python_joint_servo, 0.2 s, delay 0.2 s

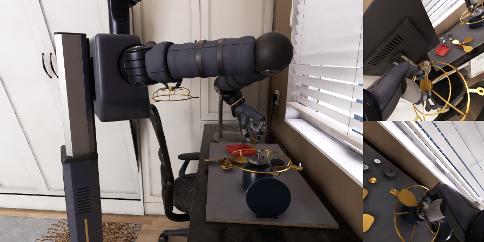R joints 99 50 -115 130 51 -94 117, 477 -244 175, -6 -8 -100, 82 -57 0, 2, tips 17 35 124, 17 59 126, 7 45 63, -10 43 56, -22 42 50. L joints 89 99 -70 135 98 -66 9, 404 321 326, 0 0 -100, -87 49 1, 33, tips 16 -24 124, 23 -71 126, 7 -72 125, -10 -43 56, -22 -42 51. Torso joints 711. Base. Camera -117 -932 454, 41 89 -23, 91 -42 -2
right.servo_j([1.732, 0.881, -2.001, 2.277, 0.883, -1.644, 2.036])
right.gripper.move(0.002)
right.move_thumb(0.017, 0.035, 0.124)
right.move_index(0.017, 0.059, 0.126)
right.move_middle(0.007, 0.045, 0.063)
right.move_ring(-0.010, 0.043, 0.056)
right.move_little(-0.022, 0.042, 0.050)
left.servo_j([1.552, 1.722, -1.223, 2.351, 1.702, -1.146, 0.149])
left.gripper.move(0.033)
left.move_thumb(0.016, -0.024, 0.124)
left.move_index(0.023, -0.071, 0.126)
left.move_middle(0.007, -0.072, 0.125)
left.move_ring(-0.010, -0.043, 0.056)
left.move_little(-0.022, -0.042, 0.051)
torso.move(0.711)
base.move(0.000, 0.000, 0.000)

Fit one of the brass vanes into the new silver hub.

right.servo_j([1.730, 0.985, -2.019, 2.287, 0.841, -1.615, 1.973])
right.gripper.move(0.000)
right.move_thumb(0.018, 0.049, 0.119)
right.move_index(0.019, 0.043, 0.121)
right.move_ring(-0.010, 0.042, 0.056)
left.servo_j([1.552, 1.721, -1.223, 2.351, 1.701, -1.147, 0.149])
left.gripper.move(0.018)
left.move_thumb(0.018, -0.043, 0.119)
left.move_index(0.024, -0.062, 0.123)
left.move_middle(0.005, -0.062, 0.121)
left.move_little(-0.021, -0.042, 0.051)
